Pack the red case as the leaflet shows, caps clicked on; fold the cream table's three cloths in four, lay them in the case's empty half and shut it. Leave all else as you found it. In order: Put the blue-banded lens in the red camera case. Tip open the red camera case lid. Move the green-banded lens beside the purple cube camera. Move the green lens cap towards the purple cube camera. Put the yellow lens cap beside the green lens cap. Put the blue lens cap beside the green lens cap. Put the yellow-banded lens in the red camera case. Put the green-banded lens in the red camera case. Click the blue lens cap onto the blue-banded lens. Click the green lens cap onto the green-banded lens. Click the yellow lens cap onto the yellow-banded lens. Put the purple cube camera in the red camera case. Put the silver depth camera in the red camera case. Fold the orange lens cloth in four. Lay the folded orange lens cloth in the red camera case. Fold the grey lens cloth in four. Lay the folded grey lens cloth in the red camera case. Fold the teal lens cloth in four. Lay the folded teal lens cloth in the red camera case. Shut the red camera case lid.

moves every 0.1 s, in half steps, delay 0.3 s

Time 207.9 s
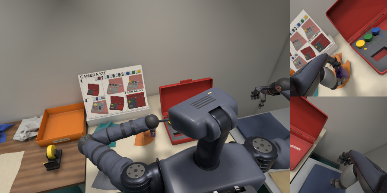C540 R646686451500600500496500600059t515510624i521584625m504584625r487585622l473586609e676654353 L498714429500600500515500401024t515474624i525435626m506434625r490458556l478458551e423674378

L599498520502496499500e596502555
L597498520
L598498522500498500500
L598500522500498500500
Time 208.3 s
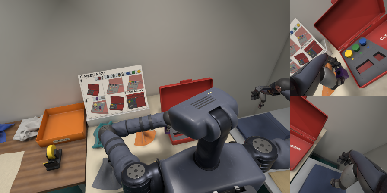C540 R646686451500600500496500600059t515510624i521584625m504584625r487585622l473586609e676654353 L523714434500600500518500402024t515474624i525435626m506434625r490457556l478458551e447676397

L599498520502498499500e600494526
L591510517502498499500e590486520
L577530516e573482513
L551544511500498500500e548498504
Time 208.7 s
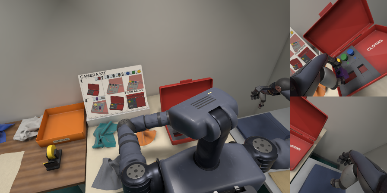C540 R646686451500600500496500600059t515510624i521584625m504584625r487585622l473586609e676654353 L541714438500600500520500402024t515474624i525435626m506434625r490457556l478458551e464677403

L522544507e524512498
L503534501e503516496
L497514499501500497500
hold
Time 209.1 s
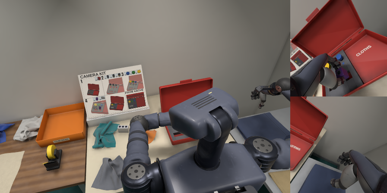C540 R647686451500600500496500600059t515510624i521584625m504584625r487585622l473586609e676654353 L556722441499600500521500402024t515474624i525435626m506434625r490457556l478458551e481675406

hold
hold
L498500501500498500500
L498502501500496500500
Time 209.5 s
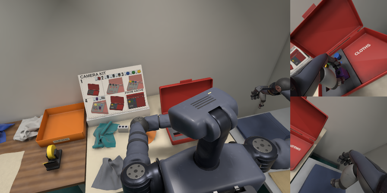C540 R646686450500600500496500600059t515510624i521584625m504584625r487585622l473586609e676654353 L556724441500600500521500402024t515474624i525435626m506434625r490457556l478458551e480676405

L498504501500494500500
L500504500500494500500
L500506500500496500500
L500508500
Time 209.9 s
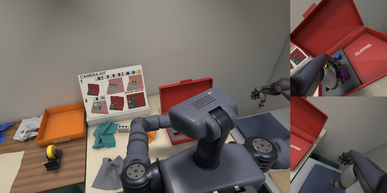C540 R646686451500600500496500600059t515510624i521584625m504584625r487585622l473586609e676654353 L555724441500600500524500403024t515474624i525435626m506434625r490457556l478458551e481677405

L500508500
L500508500
L499510498
L499510498
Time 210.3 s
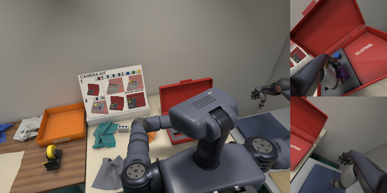C540 R646686451500600500496500600059t515510624i521584625m504584625r487585622l473586609e676654353 L556726441500600500525500403024t515474624i525435626m506434625r490457556l478458551e481678405

L500510500
L498510501
L500510500
L500508500
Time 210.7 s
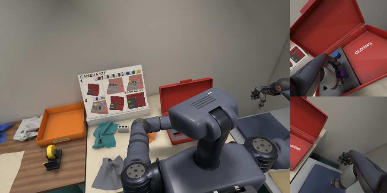C540 R646686451500600500496500600059t515510624i521584625m504584625r487585622l473586609e676654353 L556728441500600500525500403024t515474624i525435626m506434625r490457556l478458551e481679405

L500508500
L499510498
L499508498
hold
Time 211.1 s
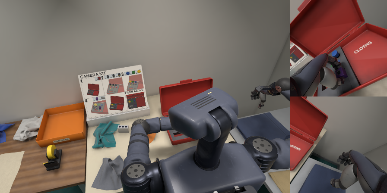C540 R646686451500600500496500600059t515510624i521584625m504584625r487585622l473586609e676654353 L556730441500600500525500403024t515474624i525435626m506434625r490457556l478458551e481680404

hold
Lt501489497i498507498m500504498
Lt500496499i499502499m500502499
Lt500501500i500499500m500499500
Lt500502500i501498500m500498500
Lt500503500i501497500m500496500
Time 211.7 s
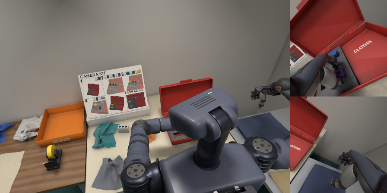C540 R646686451500600500496500600059t515510624i521584625m504584625r487585622l473586609e676654353 L556731441500600500525500403025t515474624i524435626m507434624r490457556l478458551e481681404

Lt500504500i500496500m500495500
Lt500504500i500493500m500495501r500502504l500500503
Lt500502500i499495500r500501503l500501503
L500500500r500502507l501502506
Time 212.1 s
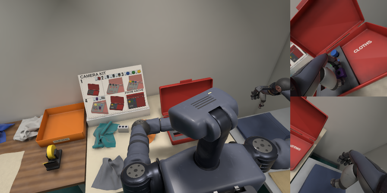C540 R646686451500600500496500600059t515510624i521584625m504584625r487585622l473586609e676654353 L556731441500600500525500403032t515478624i525432625m507430625r490457556l478458551e481681404

Lr500501504l500501503
Ll500500503
Lr500500502l500500502
Lr500500502
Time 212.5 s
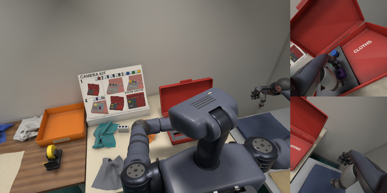C540 R646686451500600500496500600059t515510624i521584625m504584625r487585622l473586609e676654353 L556731441500600500525500403038t515480624i524427625m507427625r490460562l478460556e481681404

Lr500500502
Lr500500502l500500501
L500496500i500499500m500499500r500500502
L500476500
L496452500t500502500i500498500m500498500l501501501e498472508
L482434501e482462509
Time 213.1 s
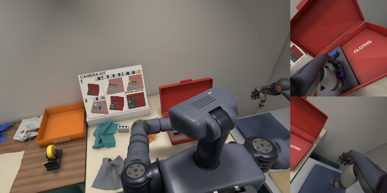C540 R646686451500600500496500600059t515510624i521584625m504584625r487585622l473586609e676654353 L556731441500600500525500403038t515480624i524427625m507427625r490460565l478460559e481681404

L463430504500502500500e460446510
L435452505500506500500e432446505
L413478508500508500500m500499500e408466493
L403494509498508501500e399486481
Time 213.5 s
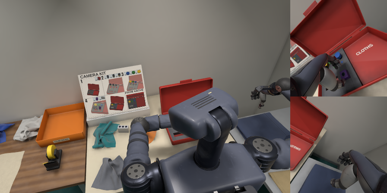C540 R647686451500600500496500600059t515510624i521584625m504584625r487585622l473586609e676654353 L553720441500600500525500403041t515481624i524425626m507425625r490460566l479461560e477673406

L402498507498510501500e402494473
L404498506500510500500e402496466
L404498508500508500500t500501500i500499500e407494462
L404498508500508500500e413496456
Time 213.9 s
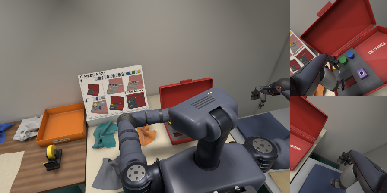C540 R646686451500600500496500600059t515510624i521584625m504584625r487585622l473586609e676654353 L535716443500600500519500402042t515482624i524425626m507424626r490460566l479461560e457668403

L404498508500508500500e417494451
L404498508500508500500e419490446
L403498509500508500500m500499500e423490441
L403498509500508500500e431490439
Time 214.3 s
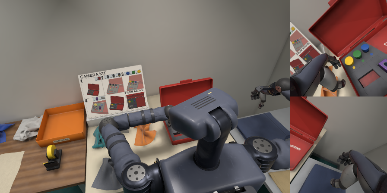C540 R646686451500600500496500600059t515510624i521584625m504584625r487585622l473586609e676654353 L514715445500600500513500401043t515482624i524424626m507424626r490460566l479461560e437667393

L404498506500510500500
L404498506500510500500
L404498508500508500500t500501500i500499500
L404498508500508500500
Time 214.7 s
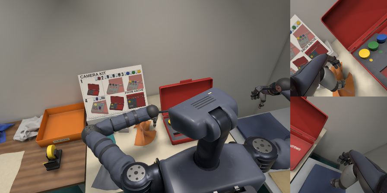C540 R646686451500600500496500600059t515510624i521584625m504584625r487585622l473586609e676654353 L493715447500600500506500400044t515483624i524424626m507423626r490460566l479461560e422665380

L404498508500508500500
L404500508500508500500e469490446
L405504510500508500500m500499500e474490452
L412522513500506500500e482500462
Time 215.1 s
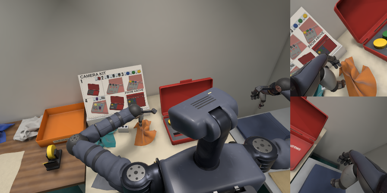C540 R646686451500600500496500600059t515510624i521584625m504584625r487585622l473586609e676654353 L473715448500600500500500400045t515483624i524423626m507423626r490460566l479461560e412664367

L422540515e489508474
L444542514
L466530509
L487516505
